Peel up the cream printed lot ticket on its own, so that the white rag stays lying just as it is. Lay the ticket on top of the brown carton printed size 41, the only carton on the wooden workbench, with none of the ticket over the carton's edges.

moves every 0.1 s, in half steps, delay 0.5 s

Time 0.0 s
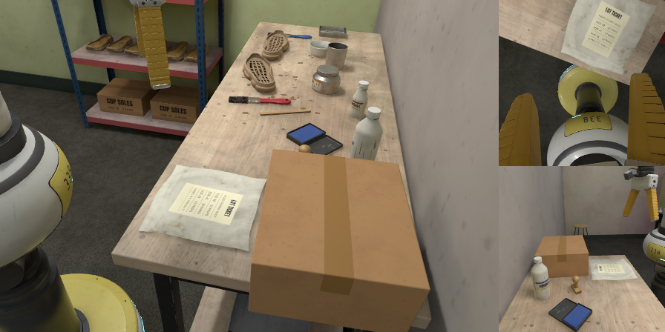C538 R462573404500600500535500406111e370458376

hold
R510510494500506500500
R527524481500518500500
R544540470500530500500
R557552463500538500500
R559562463500540500500
R556568461498540501500
R551572465497540499500
R544576470497540499500
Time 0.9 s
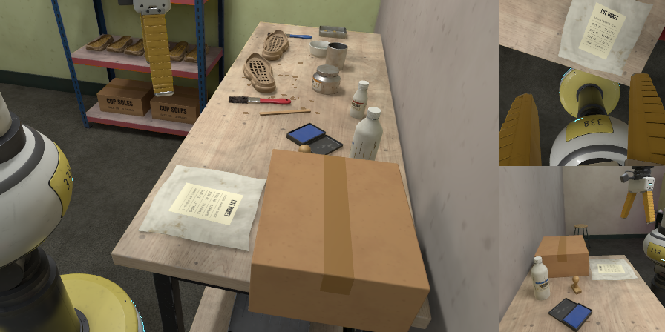C538 R465576401500600500527500404111e374458378

R531572480500536500500
R517564487500530500500
R507540495499520498500
R502518499
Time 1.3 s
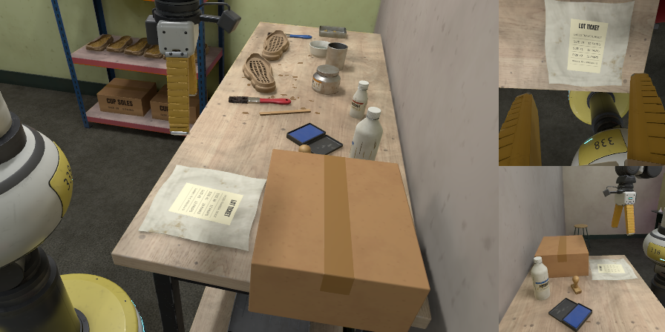C538 R477589394499600500499500400111e395458382

R500502500498502501500
hold
hold
R500506500
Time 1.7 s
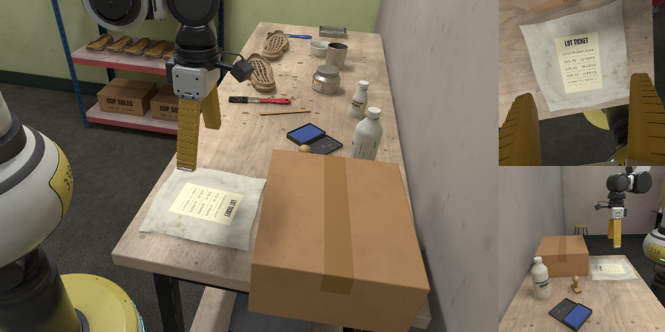C538 R482604390500600501475501403111e415462384

R500520500e502518499
R500536500e502534499
R500548500e504546500
R498550501e504546500
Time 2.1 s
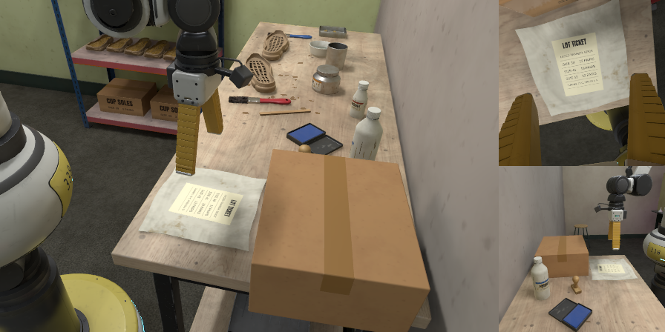C538 R483605390500600500473500404111e418463384

R500546500e502544499
R500536500e493540498
R500524500e482534498
hold
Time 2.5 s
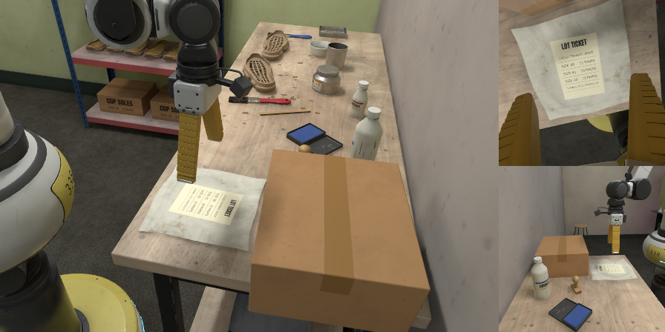C538 R483610390500600500473500404111e419467384

R500502500
hold
hold
hold
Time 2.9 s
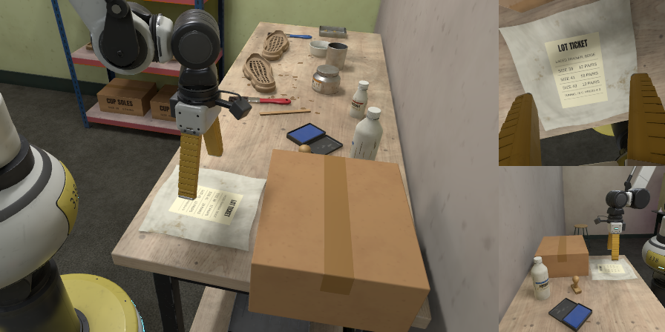C538 R482619390500600500473500404111e420476384

R503518503500500500470
R506538504
R508556503
R505560502
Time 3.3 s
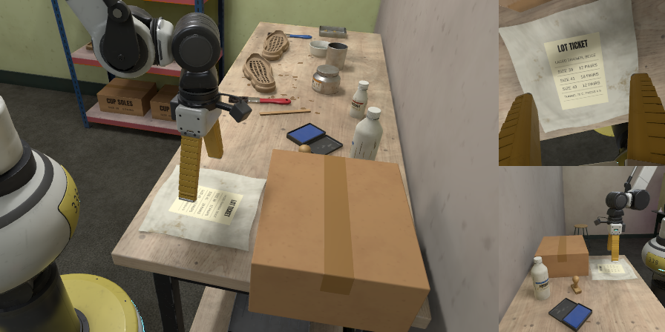C538 R483620390500600500473500404111e418478384

R503552501
R501536502
R500522500
R500516500
